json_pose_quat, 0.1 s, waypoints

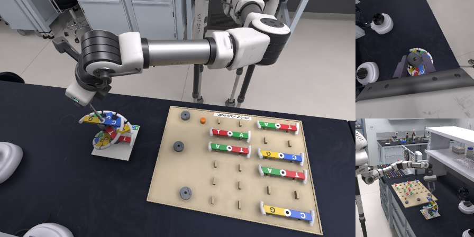R 736 -409 286, -13 -63 -76, -98 19 0, 36. Base. Camera 1009 -79 668, -52 -14 -84, -17 98 -6
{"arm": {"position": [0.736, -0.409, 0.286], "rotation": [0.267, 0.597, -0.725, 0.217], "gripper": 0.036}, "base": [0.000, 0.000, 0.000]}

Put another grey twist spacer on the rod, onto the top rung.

{"arm": {"position": [0.737, -0.409, 0.253], "rotation": [0.265, 0.605, -0.718, 0.221], "gripper": 0.026}}
